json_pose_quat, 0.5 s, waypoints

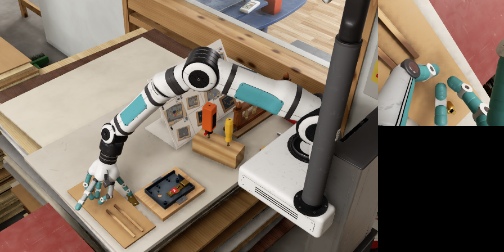R 586 440 45, -1 42 -91, 100 0 0, 19, tips 0 -18 147, 113 -37 129, 10 15 146, -11 14 147, -113 -37 128. Base. Camera -429 1007 1303, 54 -54 -64, -71 -71 0
{"arm": {"position": [0.586, 0.440, 0.045], "rotation": [0.153, -0.690, -0.692, -0.149], "gripper": 0.019, "thumb": [0.000, -0.018, 0.147], "index": [0.113, -0.037, 0.129], "middle": [0.010, 0.015, 0.146], "ring": [-0.011, 0.014, 0.147], "little": [-0.113, -0.037, 0.128]}, "base": [0.000, 0.000, 0.000]}

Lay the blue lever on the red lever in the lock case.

{"arm": {"position": [0.570, 0.446, 0.041], "rotation": [0.152, -0.690, -0.692, -0.151], "gripper": 0.020, "index": [0.112, -0.037, 0.129], "middle": [0.011, 0.015, 0.147], "ring": [-0.011, 0.015, 0.148], "little": [-0.112, -0.037, 0.129]}}
